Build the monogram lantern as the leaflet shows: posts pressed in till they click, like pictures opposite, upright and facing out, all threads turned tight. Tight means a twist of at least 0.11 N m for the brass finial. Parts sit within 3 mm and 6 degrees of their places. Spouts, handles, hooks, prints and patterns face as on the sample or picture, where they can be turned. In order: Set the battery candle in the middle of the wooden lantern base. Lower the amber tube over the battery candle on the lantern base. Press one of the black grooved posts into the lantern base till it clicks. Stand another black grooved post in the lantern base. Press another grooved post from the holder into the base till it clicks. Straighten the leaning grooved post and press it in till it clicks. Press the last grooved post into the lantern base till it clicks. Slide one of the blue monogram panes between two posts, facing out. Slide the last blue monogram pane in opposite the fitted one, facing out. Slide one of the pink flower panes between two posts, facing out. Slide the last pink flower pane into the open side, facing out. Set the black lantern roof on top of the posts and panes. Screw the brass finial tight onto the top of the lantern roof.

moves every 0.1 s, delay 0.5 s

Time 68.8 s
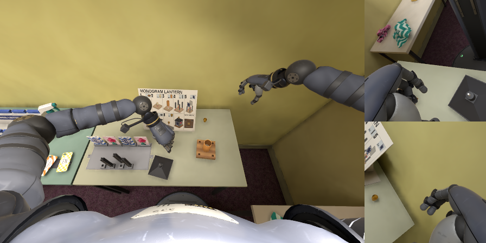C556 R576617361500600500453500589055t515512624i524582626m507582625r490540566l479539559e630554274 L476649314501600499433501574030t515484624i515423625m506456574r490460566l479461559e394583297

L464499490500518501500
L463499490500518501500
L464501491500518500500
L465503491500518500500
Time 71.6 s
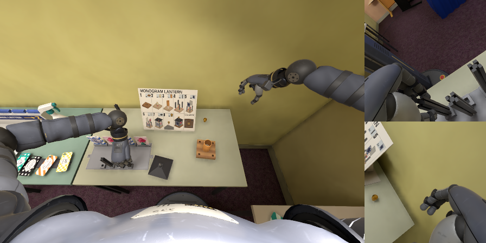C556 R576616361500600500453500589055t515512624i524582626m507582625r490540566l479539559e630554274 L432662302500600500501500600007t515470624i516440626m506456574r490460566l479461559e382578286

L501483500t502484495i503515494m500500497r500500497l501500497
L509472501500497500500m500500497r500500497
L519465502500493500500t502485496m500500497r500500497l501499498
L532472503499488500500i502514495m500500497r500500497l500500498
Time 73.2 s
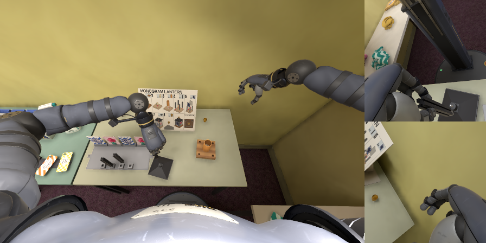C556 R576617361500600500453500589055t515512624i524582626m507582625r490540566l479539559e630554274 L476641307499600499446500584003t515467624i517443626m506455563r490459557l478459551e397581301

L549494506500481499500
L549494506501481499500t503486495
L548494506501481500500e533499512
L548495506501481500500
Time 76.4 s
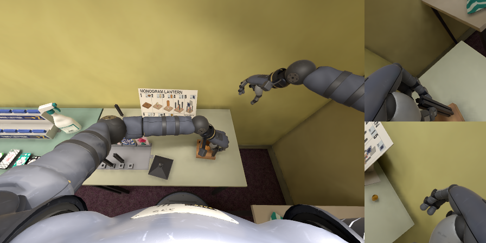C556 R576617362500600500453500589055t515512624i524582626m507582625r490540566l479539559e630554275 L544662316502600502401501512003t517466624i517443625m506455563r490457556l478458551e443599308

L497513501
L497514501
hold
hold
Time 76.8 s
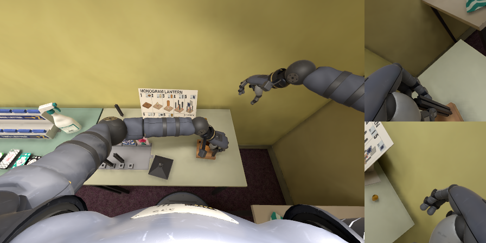C556 R576617362500600500453500589055t515512624i524582626m507582625r490540566l479539559e630554275 L544664316501600502401501512004t516468624i518444625m506455563r490457556l478458551e443599307

hold
L497511500t500492498i500507498
L497507500t500499500i500500501
L497504501t500502500i500499500
L497501501t500503500i500498499
L497499500t500504500i500497499
L498496500t500507500i500490500m500501503r500501502l500501501
L499490500t500514500i499480500m500501505r500504503l500500503
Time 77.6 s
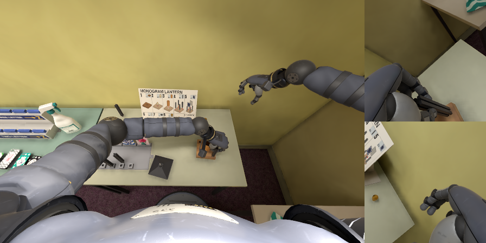C556 R576617362500600500453500589055t515512624i524582626m507582625r490540566l479539559e630554275 L544664316501600503401501512004t516468624i517444625m506454562r490457556l478458551e444599307

L499483500t500510500m500502507r500501505l500501504
L496470500500501500500i499491500m500501508r500501503l501503504
L490461500500504500500i499499500r500499505l501502505
L473470499500509500500
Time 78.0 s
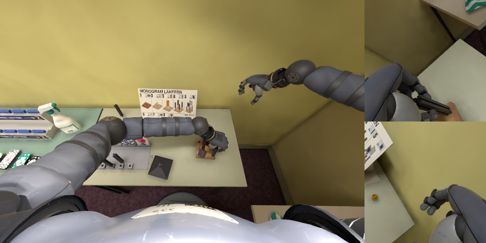C556 R576617361500600500453500589055t515512624i524582626m507582625r490540566l479539559e630554274 L543663315500600502401500512011t516472624i517440625m506454563r490457556l478458551e442599307

L455486497499515500500m500500501r500499503
L447496496499517500500m500500501r500500502l500500501e457488498
L445500496499518500500
L446501496499518501500r500501501
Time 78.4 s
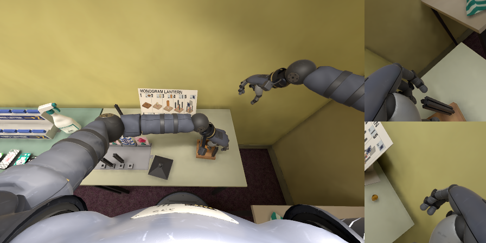C556 R576617361500600500453500589055t515512624i524582626m507582625r490540566l479539559e630554274 L542653316500600502401500513029t515483624i516422625m506457572r490459561l478461556e439594310

L446501496499518501500r500501501
L446502496499518500500
L445502496499519500500
L445502497499519501500e470489487
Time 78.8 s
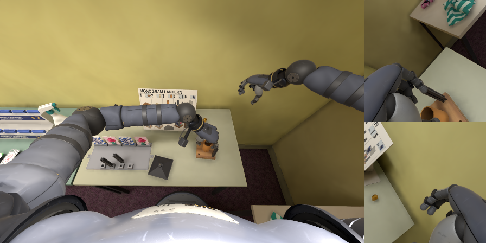C556 R576617361500600500453500589055t515512624i524582626m507582625r490540566l479539559e630554274 L523647314501600502406500534029t516484624i515423625m506456574r490459565l478461559e421588310

L445502497499518501500e472488487
L446502496500518501500e473488486
L446502496500518501500e475489485
L445501497499518501500e477489485
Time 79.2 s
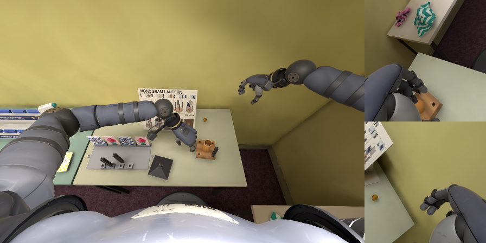C556 R576617361500600500453500589055t515512624i524582626m507582625r490540566l479539559e630554274 L502647313501600502417500555029t516484624i515423625m506456574r490460566l478461559e408586305

L445501497499518501500e479488485
L446502496499518501500e480488484
L446502496499518501500e481488484
L446502497500518501500
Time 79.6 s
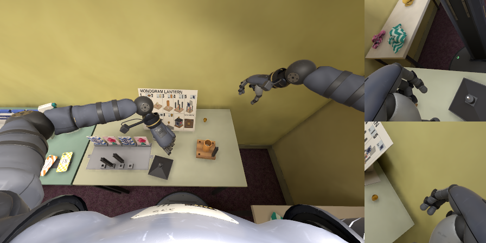C556 R576617361500600500453500589055t515512624i524582626m507582625r490540566l479539559e630554274 L478648311501600501435500576029t516484624i515423625m506456574r490460566l478461559e396581299

L446502497500518501500
L449503496500517501500
L454505497500515501500
L468508498500510501500
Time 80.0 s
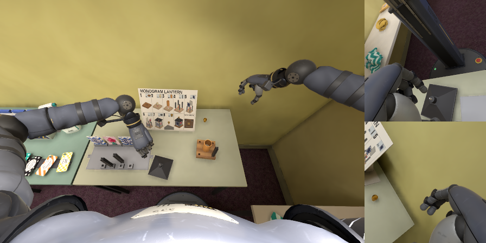C556 R576617361500600500453500589055t515512624i524582626m507582625r490540566l479539559e630554274 L451648310501600500461500592029t516484624i515423625m506456574r490460566l478461559e384575290

L482509499500506501500
L493506499
L498502500
hold
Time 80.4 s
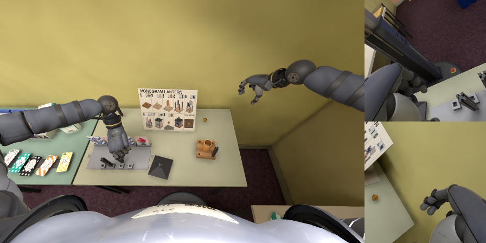C556 R576617361500600500453500589055t515512624i524582626m507582625r490540566l479539559e630554274 L431649309501600500484500599029t516484624i515423625m506456574r490460566l478461559e378571284

hold
L501505499t500496500i500503500
L501511499499500500500t500495500i500504500
L501517499i500504500
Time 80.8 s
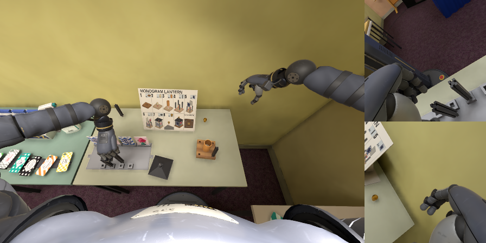C556 R576617361500600500453500589055t515512624i524582626m507582625r490540566l479539559e630554274 L421652308500600500495500600029t516484624i515423625m506456574r490460566l478461559e376571281

L500520500t500496500i500504500
L500518500t499496500i499504500e504504504
L500513500t499496500i499504500
L500507500t500496500i500504500
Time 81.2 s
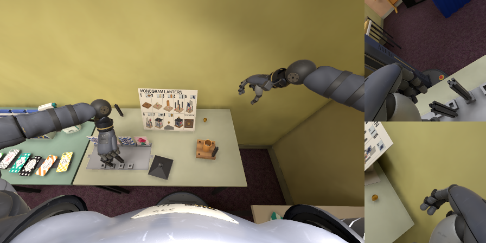C556 R576617361500600500453500589055t515512624i524582626m507582625r490540566l479539559e630554274 L421653308500600500495500600027t516482624i515424625m506456574r490460566l478461559e376571282

L500503499t500495500i500504500
L500501500t500495500i500504500
Lt500495500i500504500
Lt500495500i500505500
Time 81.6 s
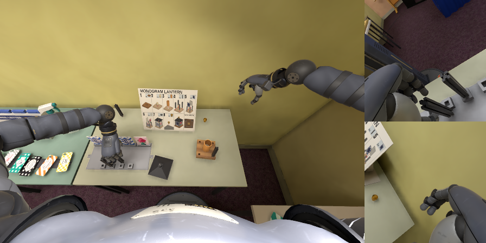C556 R576617361500600500453500589055t515512624i524582626m507582625r490540566l479539559e630554274 L421662308500600499495501600018t515476625i515430625m506456574r490460566l478461559e379575284

Lt500496500i501505500
Lt500495500i501505500
Lt500495500i501505500
Lt500499500i500501500
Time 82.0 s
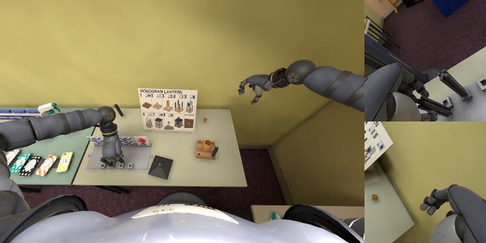C556 R576617361500600500453500589055t515512624i524582626m507582625r490540566l479539559e630554274 L421663308500600499495501600010t515470625i515434625m506456574r490460566l478461559e379575284

Lt500495498i500505498m500500499r500500499l501500500
L500499500t501489496i501511496m500500497r500500497l501499498
L500493500t501485495i502514495
L502485500t501486495m500500497r500500497l501500497
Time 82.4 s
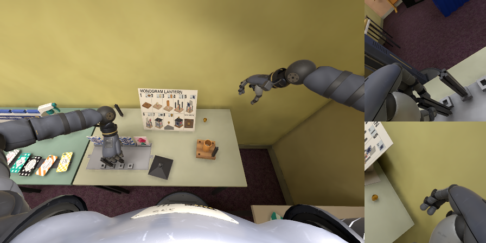C556 R576617361500600500453500589055t515512624i524582626m507582625r490540566l479539559e630554274 L421663308500600499495501600004t515466625i516439626m506456574r490460566l478461559e379575284

L508473502500498500500m500500497r500500497l500500498
L516466503500495500500m500500497r500500497l500500498
L531473506500490500500m500500497r500500497l500500498
L545484509500485500500
